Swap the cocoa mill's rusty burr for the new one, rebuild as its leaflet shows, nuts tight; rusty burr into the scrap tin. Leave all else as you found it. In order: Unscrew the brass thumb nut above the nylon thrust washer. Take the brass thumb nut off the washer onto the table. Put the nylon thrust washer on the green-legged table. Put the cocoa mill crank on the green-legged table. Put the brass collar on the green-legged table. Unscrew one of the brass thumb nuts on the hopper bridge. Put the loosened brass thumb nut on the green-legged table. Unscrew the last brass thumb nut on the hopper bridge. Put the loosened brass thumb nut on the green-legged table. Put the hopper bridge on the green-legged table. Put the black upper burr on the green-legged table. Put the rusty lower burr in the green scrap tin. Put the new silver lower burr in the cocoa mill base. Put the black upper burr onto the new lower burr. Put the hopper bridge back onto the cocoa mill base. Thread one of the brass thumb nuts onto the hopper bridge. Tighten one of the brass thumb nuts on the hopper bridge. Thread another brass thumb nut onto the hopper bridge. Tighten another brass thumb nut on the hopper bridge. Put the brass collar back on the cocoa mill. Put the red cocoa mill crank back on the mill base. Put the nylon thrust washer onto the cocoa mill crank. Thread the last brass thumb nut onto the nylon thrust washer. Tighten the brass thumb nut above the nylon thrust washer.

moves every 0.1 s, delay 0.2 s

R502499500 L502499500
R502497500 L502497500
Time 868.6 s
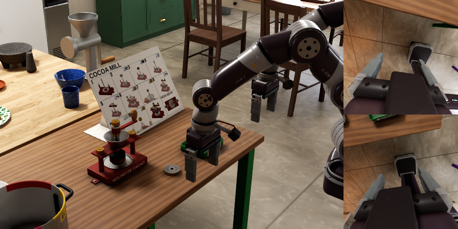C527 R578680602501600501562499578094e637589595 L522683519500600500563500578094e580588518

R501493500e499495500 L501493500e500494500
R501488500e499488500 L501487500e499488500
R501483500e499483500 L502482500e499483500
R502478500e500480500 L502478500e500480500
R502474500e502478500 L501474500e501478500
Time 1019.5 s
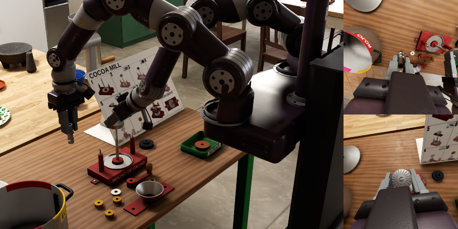C527 R450684597441570539556500583051e522585577 L424671553500600500564500577020e471564536

hold
hold
R502508501
R502520501
R502530501
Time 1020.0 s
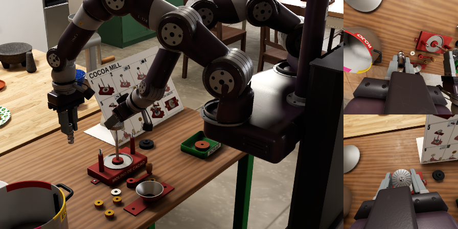C527 R450686597441571539556500583051e522586577 L424671553500600500564500577020e471564536

R502537501
R502541501
R502540501
R503536501
R503530501
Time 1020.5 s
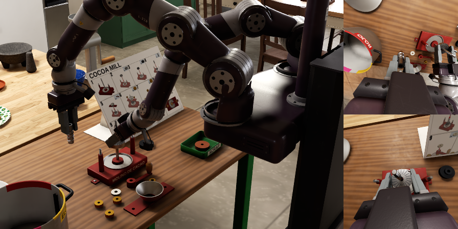C527 R450705597441571540556500583051e519603577 L424671553500600500564500577020e471564536

R503521501
R503512501
R504505501
hold
R503501501
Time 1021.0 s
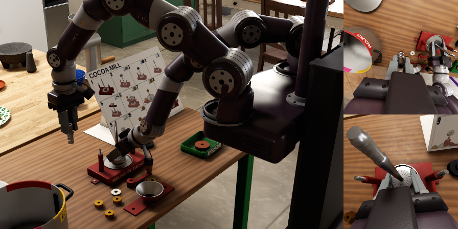C527 R450717597441570539555500583051e519617577 L424671553500600500564500577020e471564536

hold
R502498500500500500500
hold
hold
hold
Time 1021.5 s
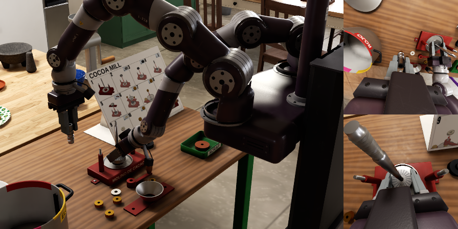C527 R450717597441570539555500583051e519617577 L424671553500600500564500577020e471564536

R502499501500500500521
hold
R502499500
hold
hold
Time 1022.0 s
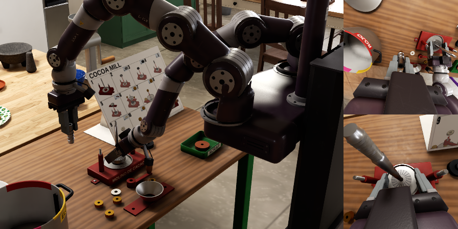C527 R450717597441570539555500583072e519617577 L424670553500600500564500577020e471564536

hold
R506492497
R512484494
R517473491
R521466490
R522470497
R522479509
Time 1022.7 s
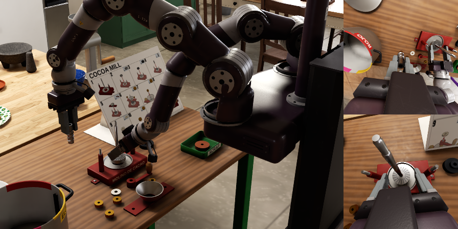C527 R454711595441570539555500583072e520609575 L424671553500600500564500577020e471564536

R524489525
R526496537
R528499542
R528499542
R528499541
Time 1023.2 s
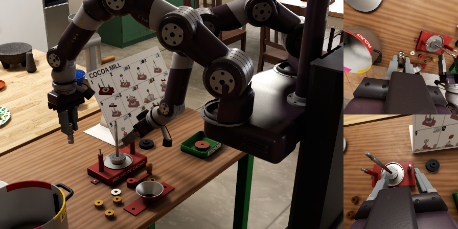C527 R467701603441571539555500583072e524596581 L424671553500600500564500577020e471565536

R527500541
R520505537
R511512533
R498522527
R489529521
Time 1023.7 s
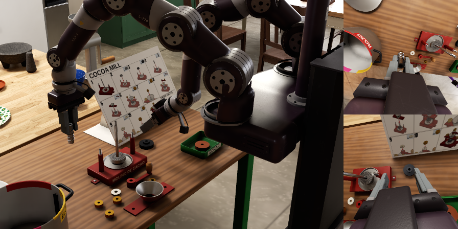C527 R480703625441571539555500583072e528595599 L424670553500600500564500577020e471564536

R488526514
R491518509
R496509504
hold
hold
